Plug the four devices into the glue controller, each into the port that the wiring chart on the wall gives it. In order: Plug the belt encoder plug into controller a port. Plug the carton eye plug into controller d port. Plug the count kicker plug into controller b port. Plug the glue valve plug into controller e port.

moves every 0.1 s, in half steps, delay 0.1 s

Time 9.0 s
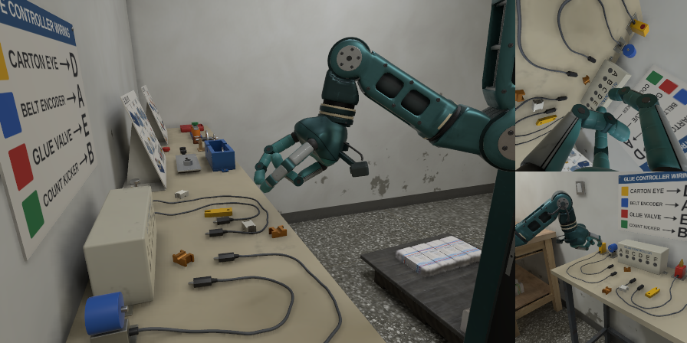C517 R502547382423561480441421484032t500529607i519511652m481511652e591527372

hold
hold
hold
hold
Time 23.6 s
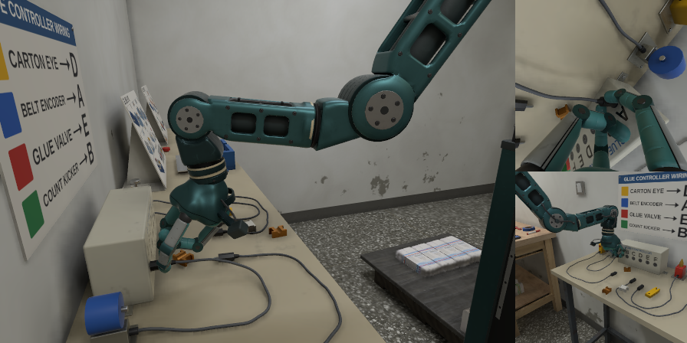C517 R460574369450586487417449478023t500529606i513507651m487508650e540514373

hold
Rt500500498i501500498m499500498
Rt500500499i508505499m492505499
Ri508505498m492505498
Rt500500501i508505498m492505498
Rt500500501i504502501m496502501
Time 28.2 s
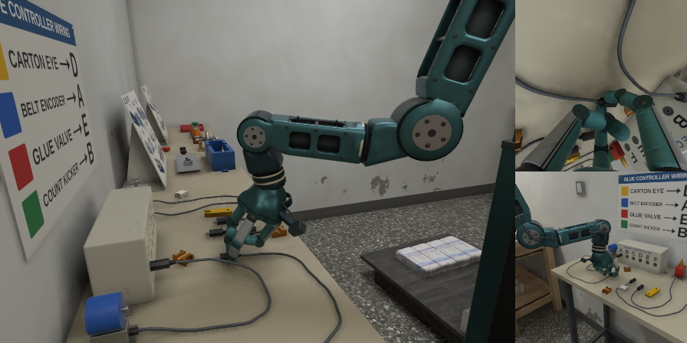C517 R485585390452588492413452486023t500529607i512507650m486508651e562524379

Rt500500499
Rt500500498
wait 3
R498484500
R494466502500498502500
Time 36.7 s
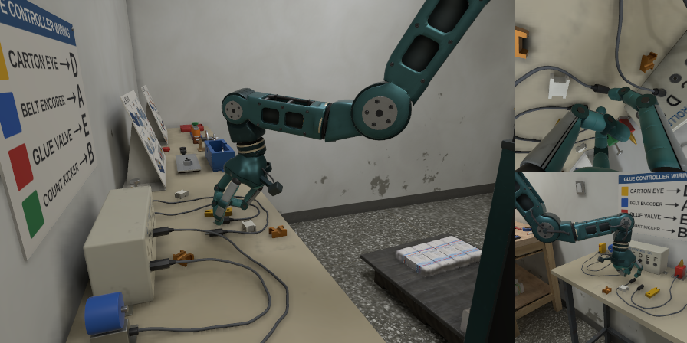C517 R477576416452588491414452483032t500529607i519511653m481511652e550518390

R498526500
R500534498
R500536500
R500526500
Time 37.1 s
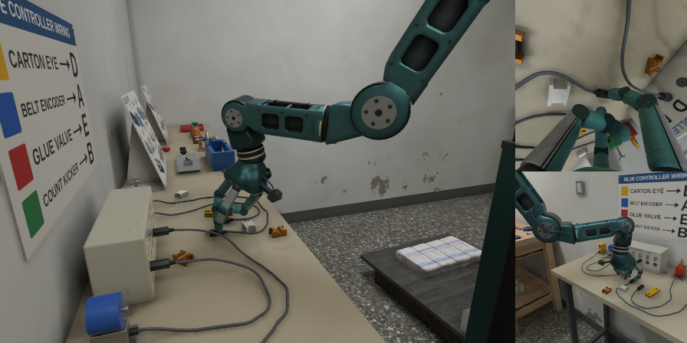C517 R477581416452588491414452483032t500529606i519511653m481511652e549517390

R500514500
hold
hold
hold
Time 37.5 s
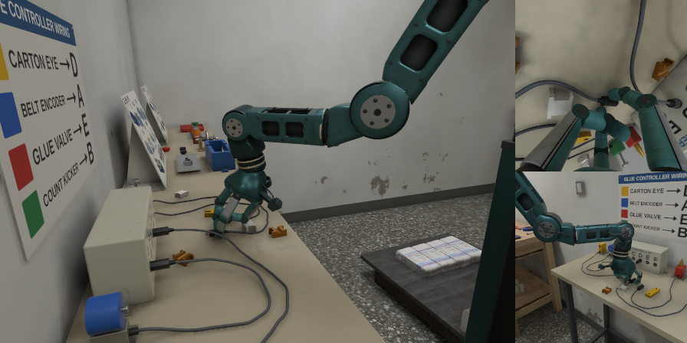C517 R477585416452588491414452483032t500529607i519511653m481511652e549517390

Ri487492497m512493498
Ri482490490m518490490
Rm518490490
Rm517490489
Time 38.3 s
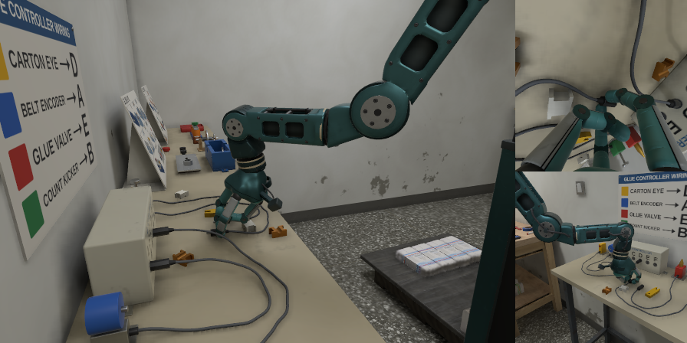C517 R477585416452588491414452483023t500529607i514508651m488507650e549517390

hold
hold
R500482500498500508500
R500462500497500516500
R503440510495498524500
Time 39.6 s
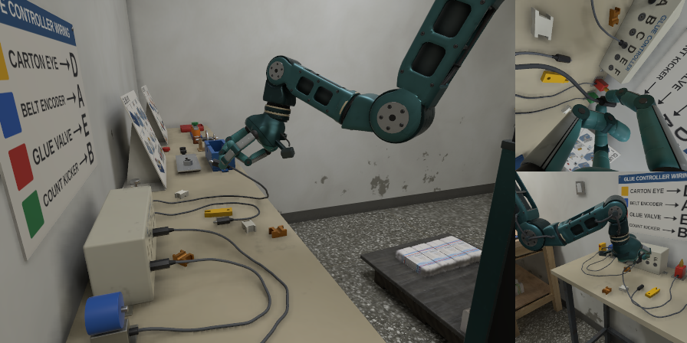C517 R479548431421558483443419488023t500529607i514508651m489507649e561520396

R510398503494498532500
R511398489492498530500
R509400476492498530500
R508404464494496532500
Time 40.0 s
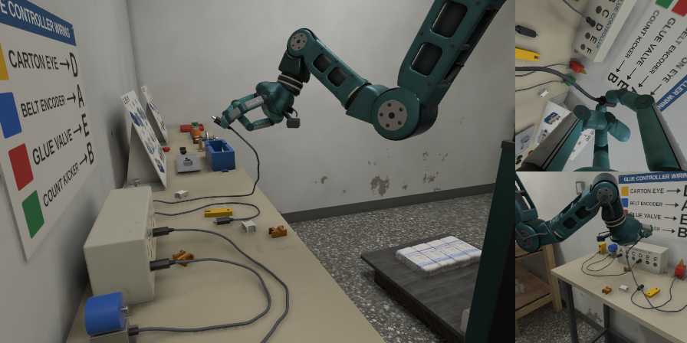C517 R481526432410539480462408491023t500529606i514508651m489507649e563520399

R507414452494496530500
R499438434495498520500
R490470417498498508500
R482516415500496492500
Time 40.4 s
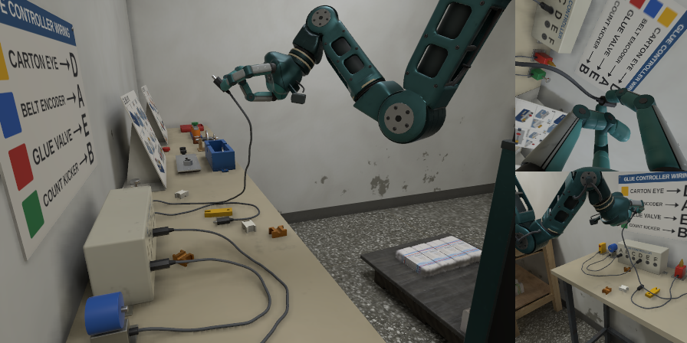C517 R482508422405520477480402495023t500529606i514508651m489507649e566522396

R476554423503496482500
R475576437505498476500
R477584445507498472500
R477588451508496470500
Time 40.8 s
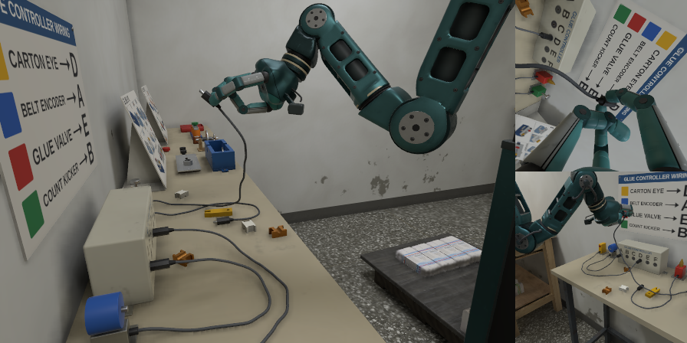C517 R478517406408530476470405492023t500529607i514508651m489507649e567524387

R476590453508498468500
R476590455508498468500
R474590455508498470500
R474590457508498470500
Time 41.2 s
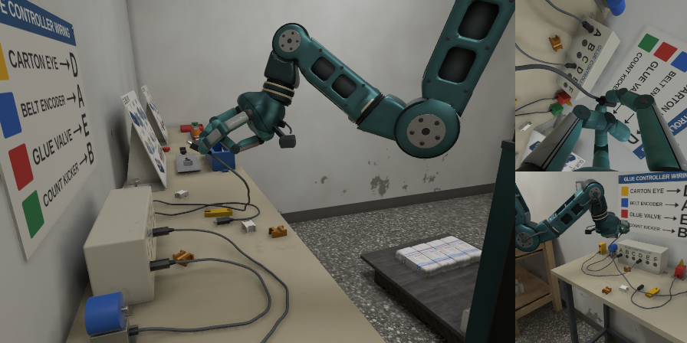C517 R473536395417551477450414486023t500529606i514508651m489507649e565524383

R474590459510498470500
R472590460510498470500
R472590462508498470500
R472580468508500470500
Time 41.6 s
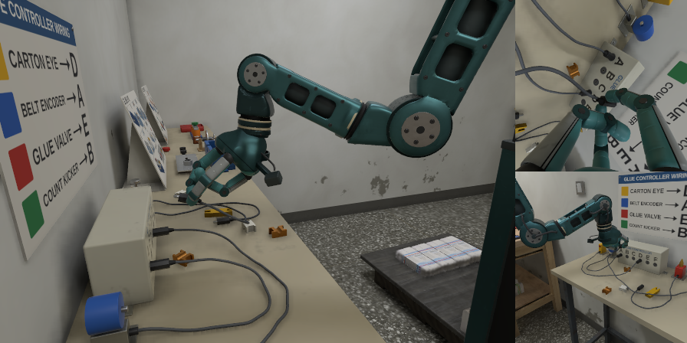C517 R468557386431569480434428480023t500529607i514508651m489507649e558522380

R473568477508500470500
R481548485507500472500
R486532491507500478500
R494516496505500488500
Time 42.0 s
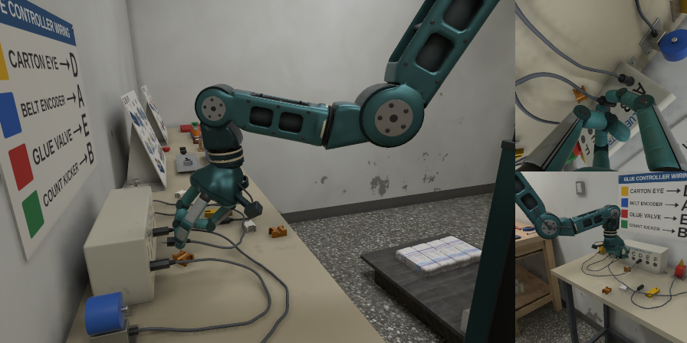C517 R463572381447583484420444476023t500529606i514508651m489507649e545517379

hold
hold
hold
R492500502500490498500
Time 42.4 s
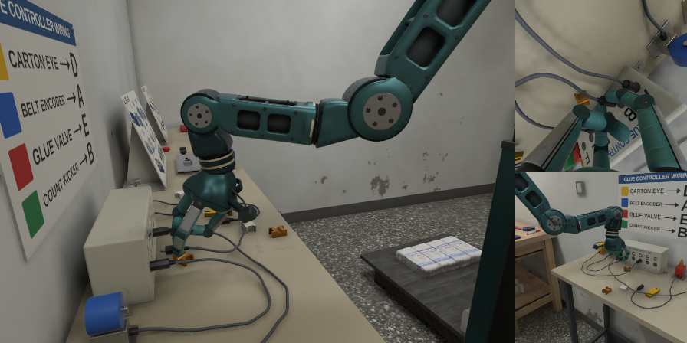C517 R463574381451586486418449475023t500529606i514508651m489507649e542515378

R484502501500482498500
R480500499500486500500
R484500497
R486500495
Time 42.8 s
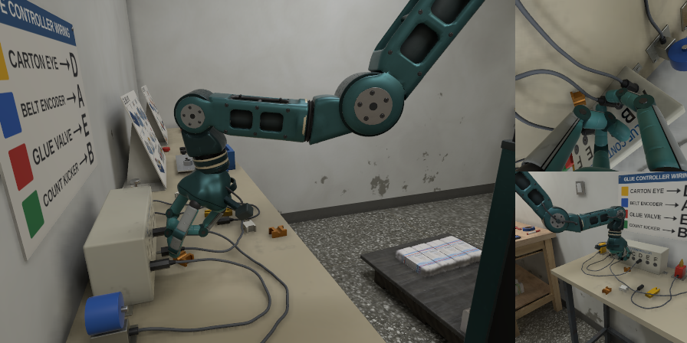C517 R460574381453586481420450468023t500529607i515508651m489507649e538513379

R488500495
R484498495
R480498495
R478498495
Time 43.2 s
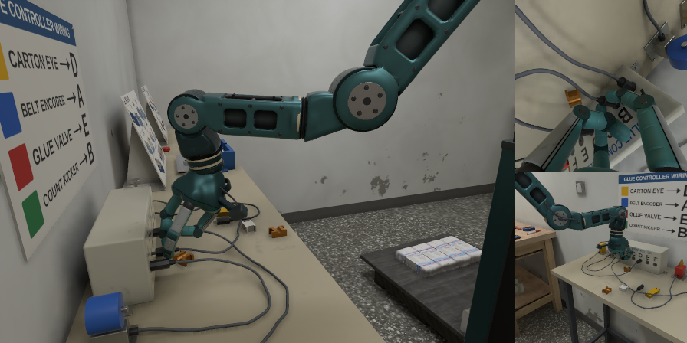C517 R458574380454587481420450468023t500529606i515508651m489506649e536511379

R474498495
R472498493
R472498493
R478500495
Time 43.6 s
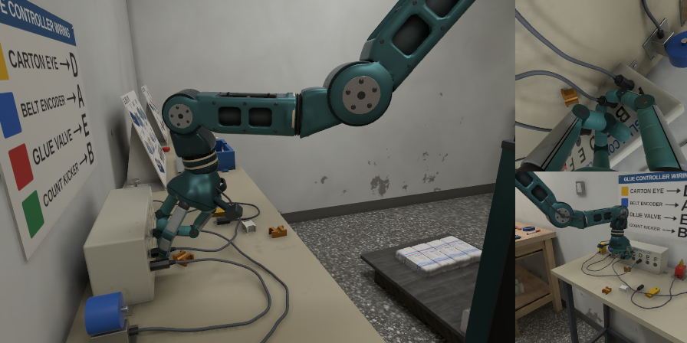C517 R456574380454587481419450468023t500529607i515508650m489506649e533509379

R480498495t500500498
R486498495
R494498498
R500498500
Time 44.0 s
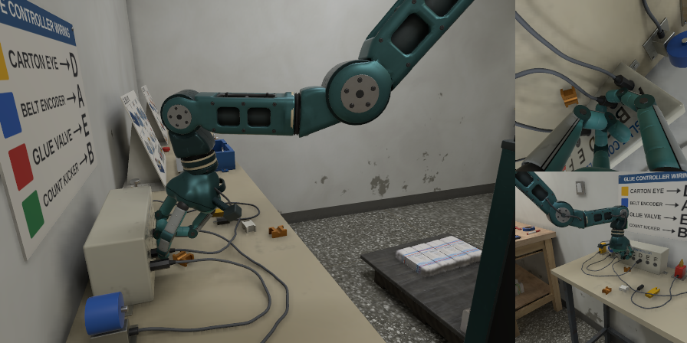C517 R456574380454587481419450468023t500529605i515509650m489506649e533509378

R504498500
hold
hold
Rt500500502i503502499m499501498
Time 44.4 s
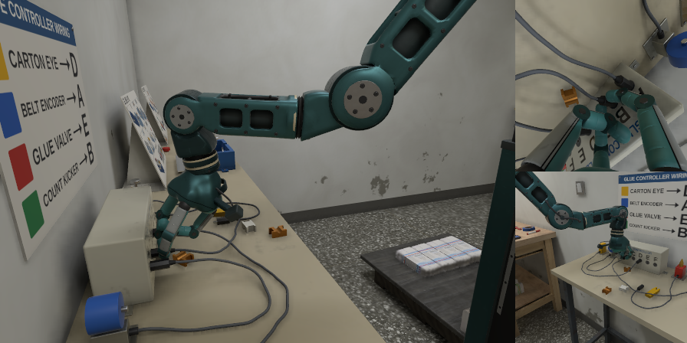C517 R456574380453586481420450468023t500529605i515509651m489506649e535511378

Ri509505499m492505499
Ri508505498
Rt500500499i509505499m492505498
Rt500500498i501500502m494503502
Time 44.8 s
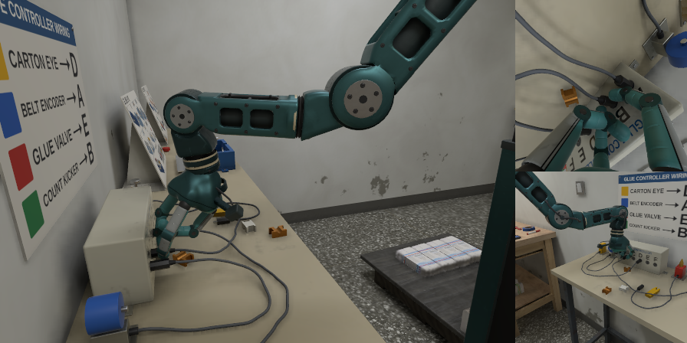C517 R457574380453586481420450468031t500529607i521512649m484509648e535511378

Ri497498502m498501503
Ri495497503m502499504
Rt500500501m502499503
Rm502499502
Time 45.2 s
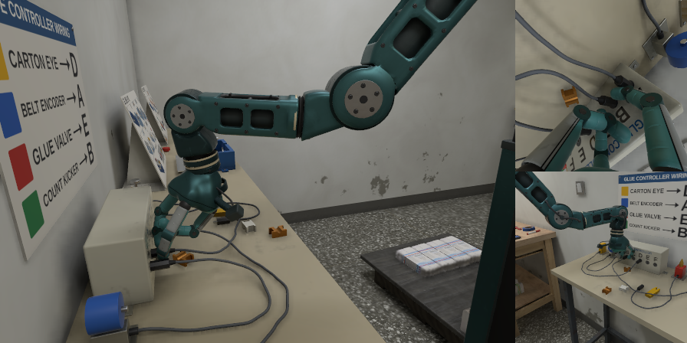C517 R457574380453586481420450468035t500529605i521512651m479512651e535511379

Rt500500502
Ri499499500
hold
R502498500
R504486502
R508472504
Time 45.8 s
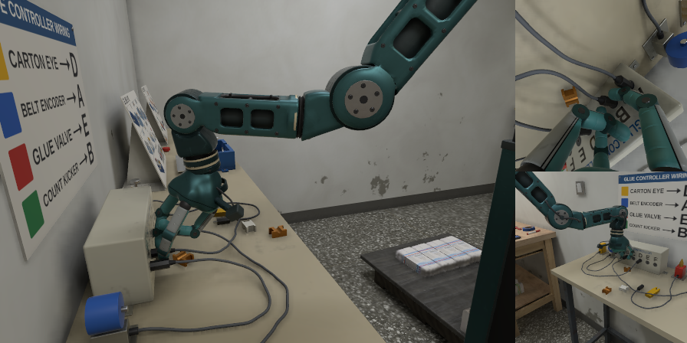C517 R457574380453586481420450468032t500530607i519511652m481511653e535511379

R517464517500502498500
R526466533500504498500
R533472558500506500500
R538482578498506502500
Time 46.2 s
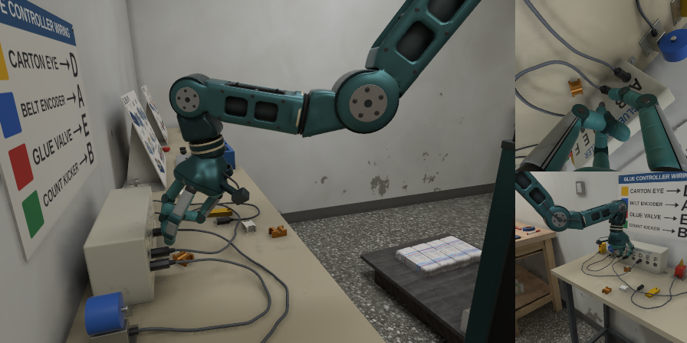C517 R460567383454587482419450469032t500529607i519511652m481511653e538513380

R539492588498508502500
R537496590500508502500
R533502590502508498500
R533506592502508496500
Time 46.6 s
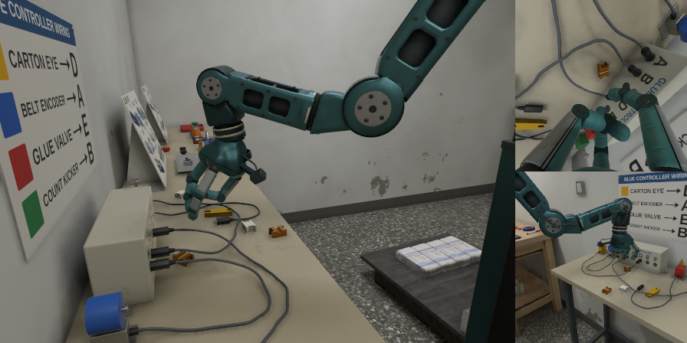C517 R468565401451586484418449474032t500530607i519511652m481511653e544515386

R533512590502508496500
R536518586502508496500
R534530576500506498500
R533540564500506498500
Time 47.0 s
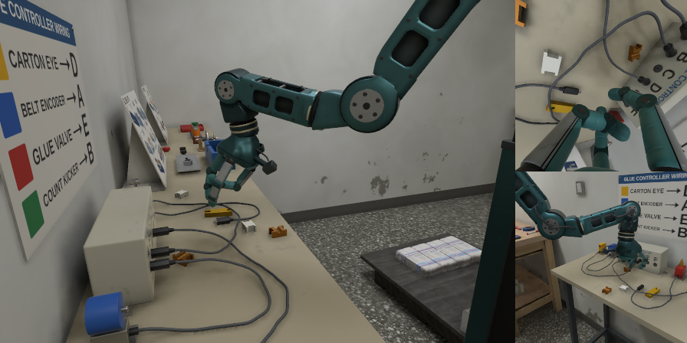C517 R475567420453587487416451478032t500529607i519511652m481511653e546515394

R524542541
R515536521
R508522506502500500500
hold
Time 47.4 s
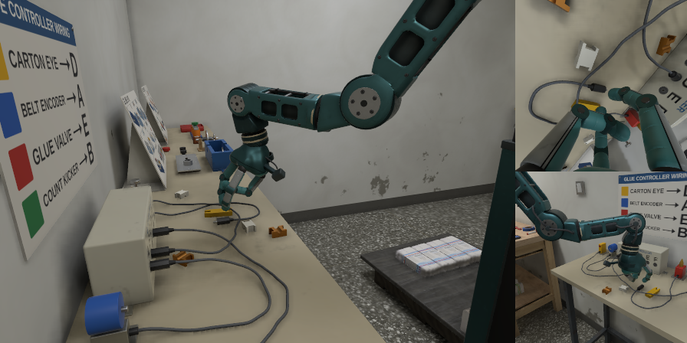C517 R480575430453588488415452480032t500530607i519511652m481511653e547514398

hold
hold
R498512502
R496524502
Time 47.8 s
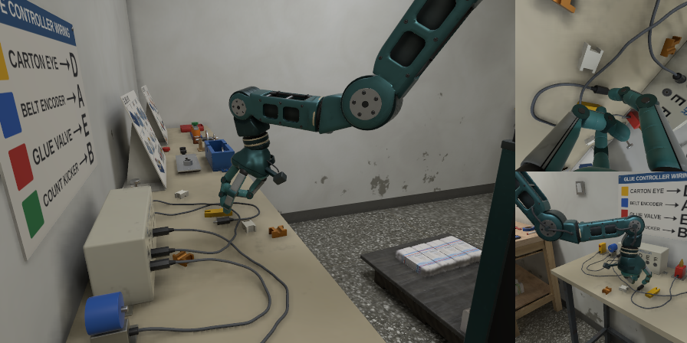C517 R480576430453588489415452480032t500529607i519511652m481511653e548515398

R496534502
R498536500500498500500
R500526500
R500514502
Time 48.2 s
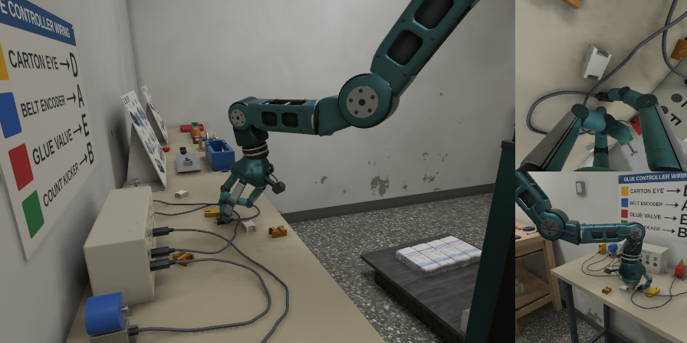C517 R480583431453588488415452479032t500529607i519511652m481511653e547514398

hold
R500500500
hold
hold
Ri486492496m513493497
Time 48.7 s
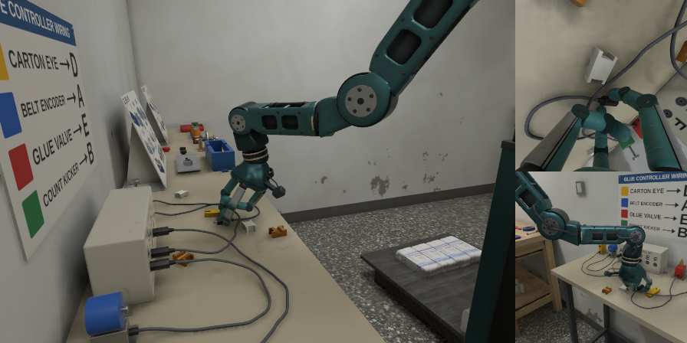C517 R480585431453588488415452479032t500530607i519511652m481511653e546514399

Ri482490490m518490490
Ri482490490m518490490
Ri483490489m518490489
Ri483490489m517490489
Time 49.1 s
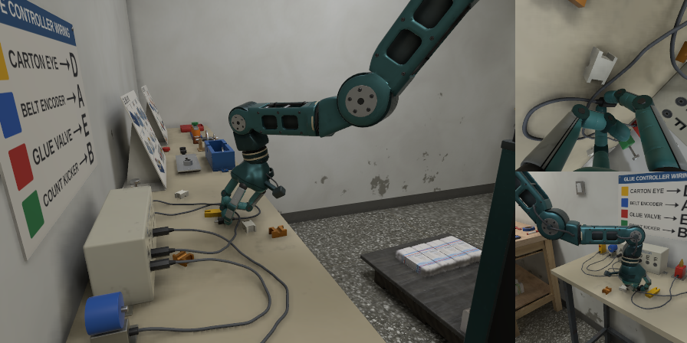C517 R480585431453588488415452479023t500529607i512507650m486508651e546514399

hold
hold
Rt500500499
Rt500500498
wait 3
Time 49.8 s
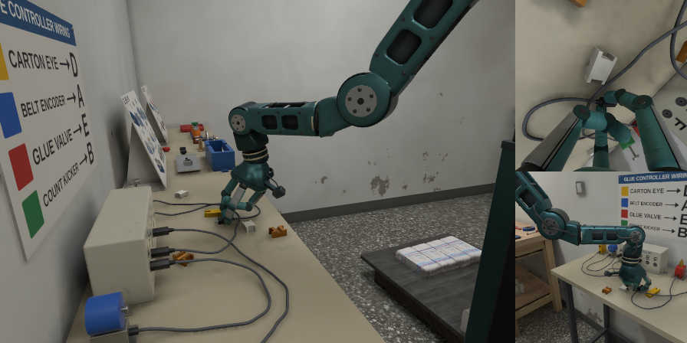C517 R480585431453588488415452479023t500529605i512507650m486508651e546514399

R500482502
R498460506
R493438516
R489422525500500502500
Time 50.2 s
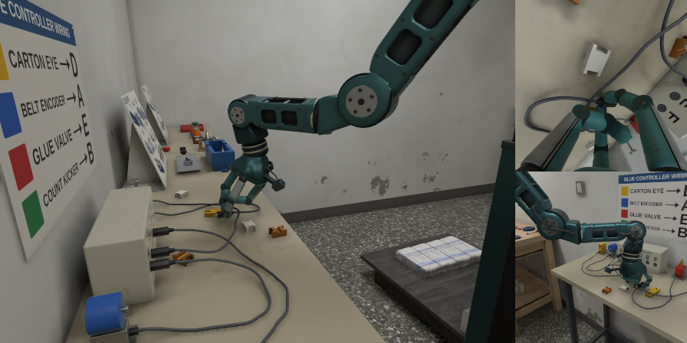C517 R479579432453588488415452479023t500529605i512507650m486508651e547514399

R486410535500500506500
R484408541497500512500
R478408541495500520500
R474408533493500526500
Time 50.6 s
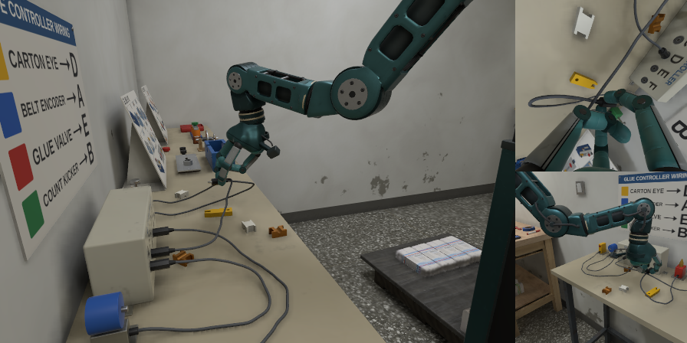C517 R476560439448584488418446480023t500529605i512507650m486508651e544511403

R469406518492500530500
R462408502492498530500
R453414483492498530500
R448426465495500528500
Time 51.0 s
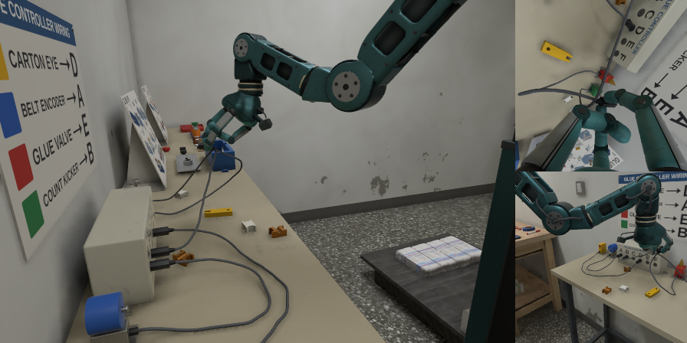C517 R468540442432571483431430483023t500529605i512507650m486508651e544508408

R449462443497500516500
R456500426500500502500
R474542427503500486500
R489572435505500476500
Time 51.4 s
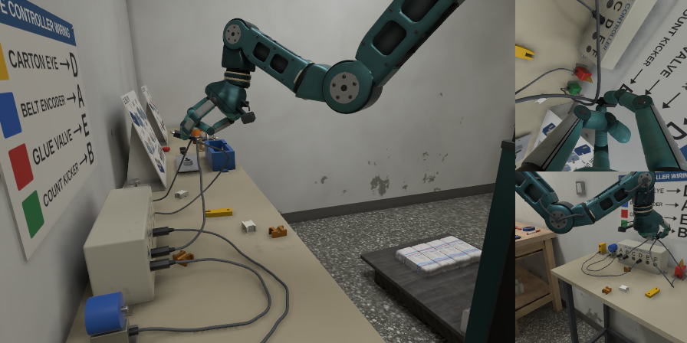C517 R458535429426565482437424484023t500529605i512507650m486508651e541508404

R499588444506500470500
R501590450508498470500
R498590454508498470500
R494590458507500472500
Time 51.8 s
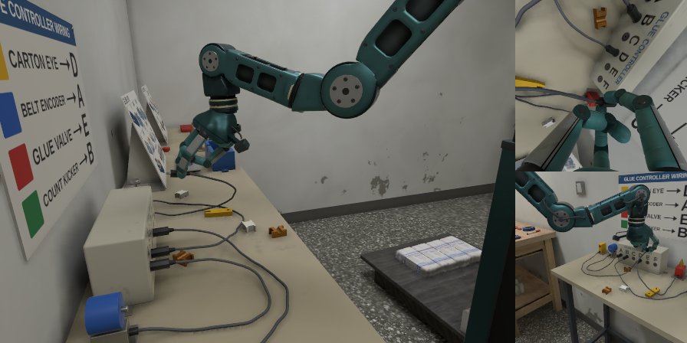C517 R458554417442580485423440480023t500529605i512507650m486508651e538509396

R490584463505500482500
R487574471
R487552481500500498500
R489532489
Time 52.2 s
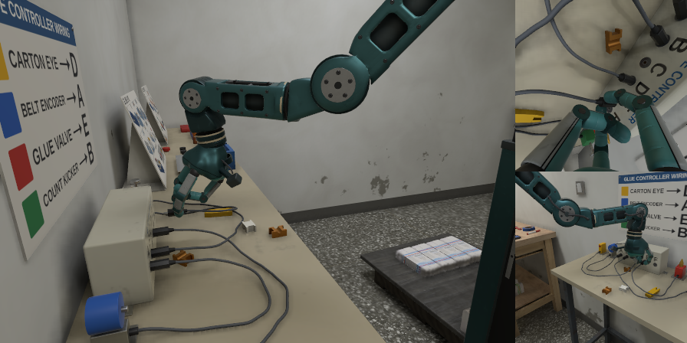C517 R456571410451586488416449478023t500529605i512507650m486508651e532506392

R494514498
R498506500
hold
hold
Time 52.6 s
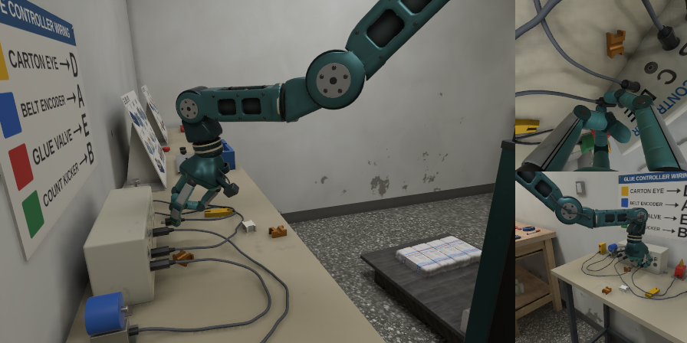C517 R455574409451586488416450478023t500529605i512507650m486508651e530505392

R494500498
R488500497500498500500
R484500497
R484500497
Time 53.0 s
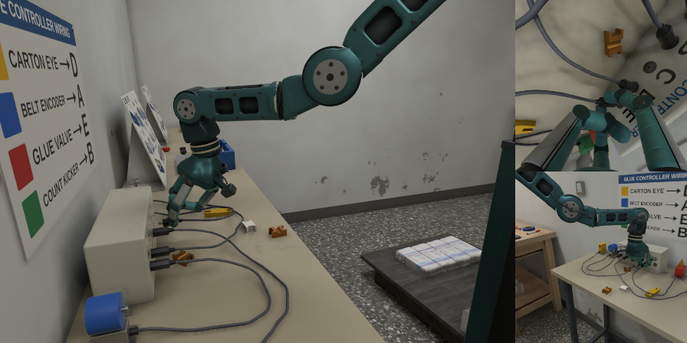C517 R453574409451586487417450478023t500529605i512507650m486508651e529503392

R486500495
R486498495
R484500495
R480498495
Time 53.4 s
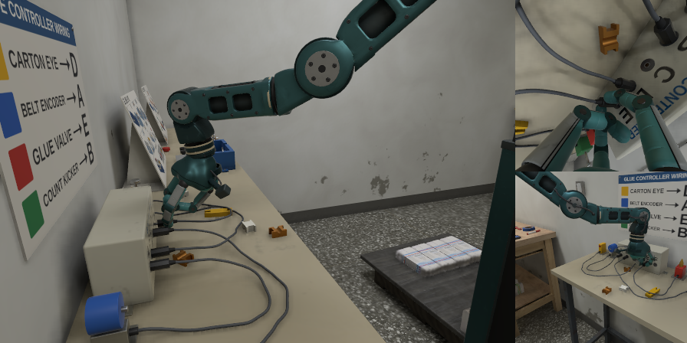C517 R451574408452587487416450478022t500529605i512507650m486508651e525500393

R478498495
R476498493
R474500493
R472498493t500500501
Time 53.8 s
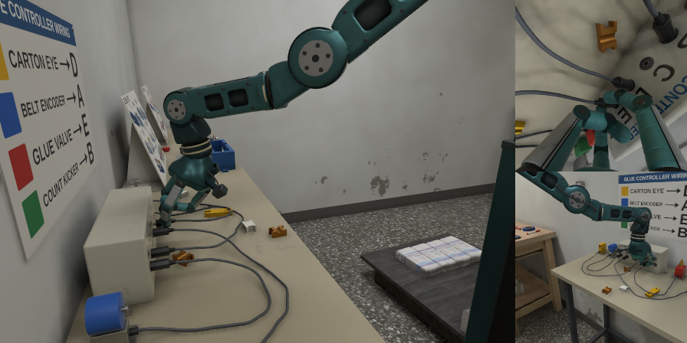C517 R450575408452587487416451478022t500529605i511506649m486508650e522497393

R472496493t500500502
R476498493
R486498497
R494498500
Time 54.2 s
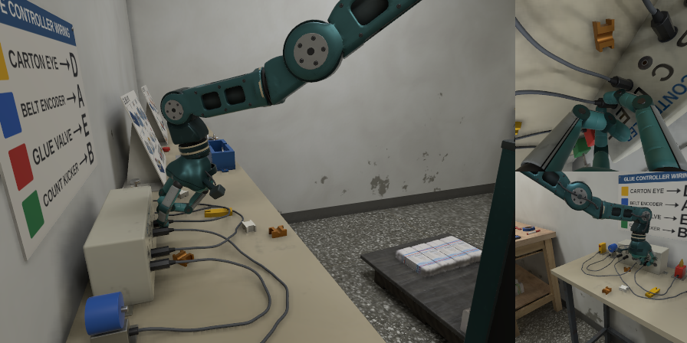C517 R449575408452587487416451478022t500529607i511507649m486508650e520494393

R500498500t500500498
R504498500
hold
hold
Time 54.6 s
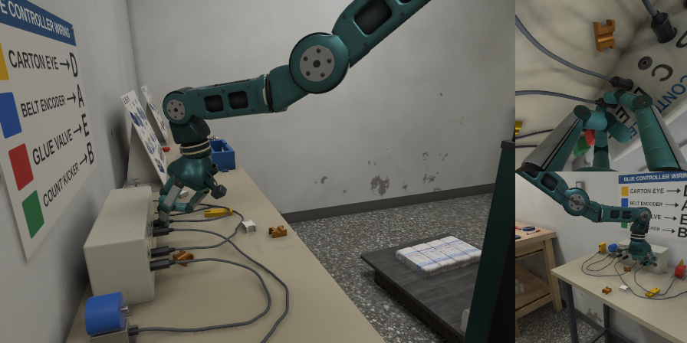C517 R449574408451586487417450478023t500529605i512507649m486508650e524498393

hold
hold
Rt500500502i500500498m499500499
R502500500i508505499m491505499
Rm492505498
